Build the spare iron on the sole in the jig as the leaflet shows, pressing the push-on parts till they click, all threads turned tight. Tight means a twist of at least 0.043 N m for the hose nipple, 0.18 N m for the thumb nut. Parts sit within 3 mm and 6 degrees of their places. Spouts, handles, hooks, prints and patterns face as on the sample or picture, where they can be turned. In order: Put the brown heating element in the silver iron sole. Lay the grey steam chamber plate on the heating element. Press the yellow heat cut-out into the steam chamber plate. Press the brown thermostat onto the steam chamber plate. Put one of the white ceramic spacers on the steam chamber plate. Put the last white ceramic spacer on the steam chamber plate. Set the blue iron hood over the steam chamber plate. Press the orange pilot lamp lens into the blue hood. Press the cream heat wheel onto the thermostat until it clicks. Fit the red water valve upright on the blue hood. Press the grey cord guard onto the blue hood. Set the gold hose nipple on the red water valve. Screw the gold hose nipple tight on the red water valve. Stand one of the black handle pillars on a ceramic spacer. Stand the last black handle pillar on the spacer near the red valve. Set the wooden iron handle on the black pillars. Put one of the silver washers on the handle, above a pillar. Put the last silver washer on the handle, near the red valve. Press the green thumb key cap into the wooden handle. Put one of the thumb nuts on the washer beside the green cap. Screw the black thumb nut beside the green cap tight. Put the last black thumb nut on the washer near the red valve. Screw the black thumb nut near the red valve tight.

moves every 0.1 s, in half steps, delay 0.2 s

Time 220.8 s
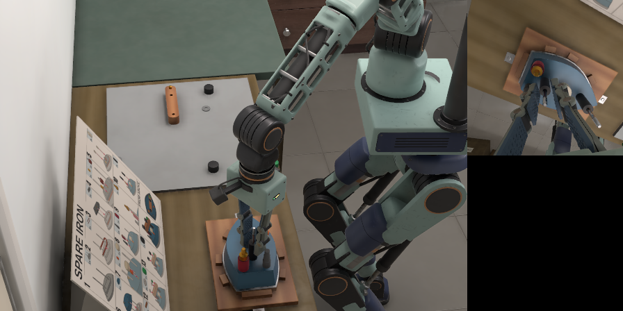C542 R510768499499600501426499567022e565654554

R499414506500498500500
R490434525500496500500e513476527
R482460546500492500500
R474492567500488500500
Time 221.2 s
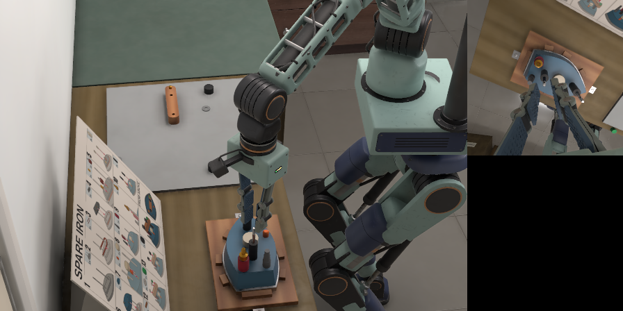C542 R510750500498600500425499566022e568649560

R466512586500484500500
R465524594502482498500
R465524594502482500520
R465524594502482500500
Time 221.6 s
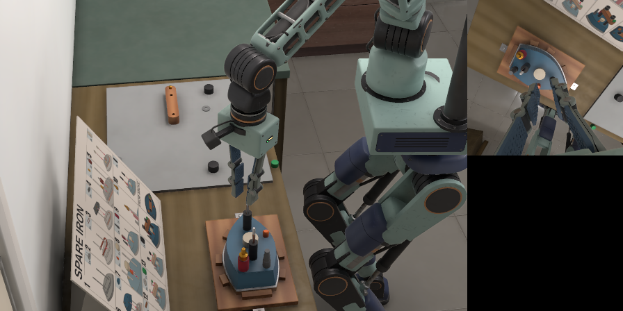C542 R504749516498600500419499558022e567644568

R465524596500482500500
R465526592500482500500
R465524594502482500500
R465524596502482500500e482498522
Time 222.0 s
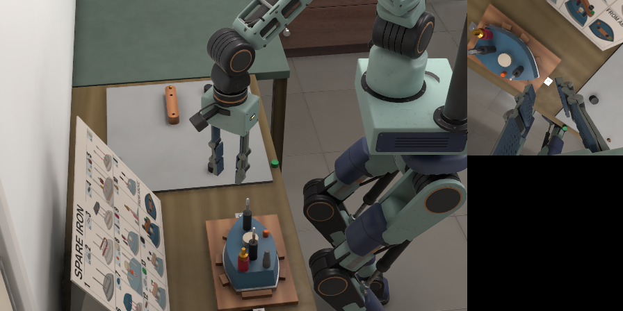C542 R496755536499600499412499547042e563642576

R465524596502482500500
R465526596502482500500
R463526596500482500500
R465524594500482500500
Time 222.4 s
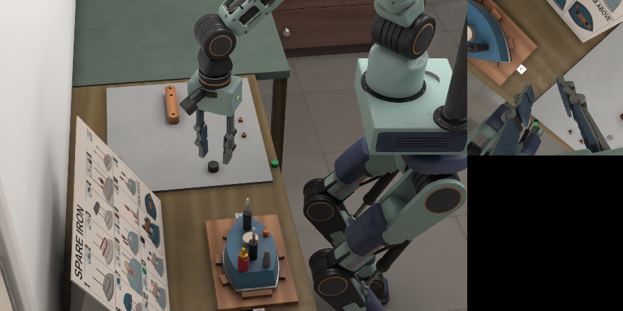C542 R489760557499600500406499534042e558642581

R465524594502482502500
R463524596502482502500
R463524596500482500500
R463524596500482500500
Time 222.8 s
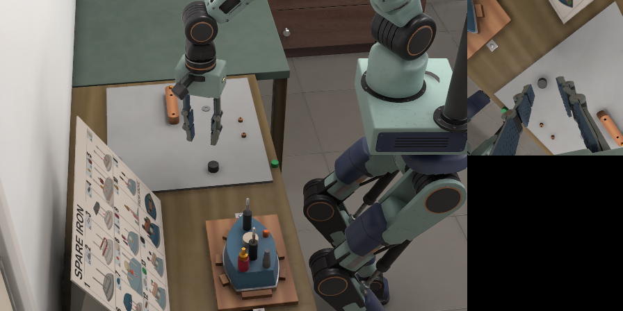C542 R481765577499600500402499521042e550643588

R465526594500482500500e462518526
R465526594502482500500e461520528
R465524594502482502500e461522536
R465524594500484502500e462524542
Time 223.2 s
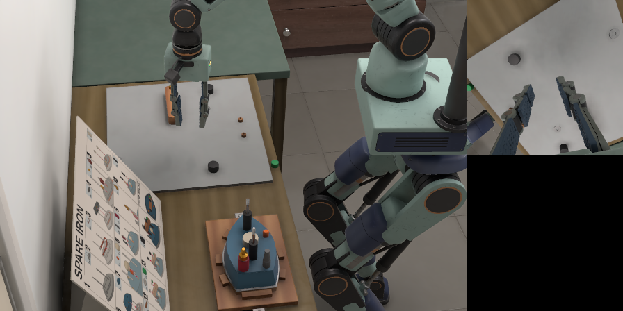C542 R474771598500600500400500507042e541648595

R465524594500484500500
R466524590500482500500
R470522581500484502500
R476516563502488502500
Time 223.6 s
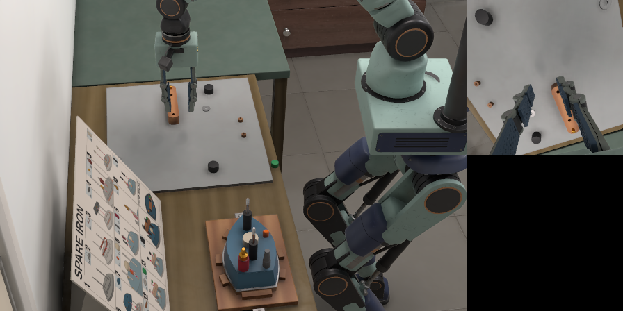C542 R466776618501600500400501494042e533653605

R486508538502492502500
R494504517
hold
hold
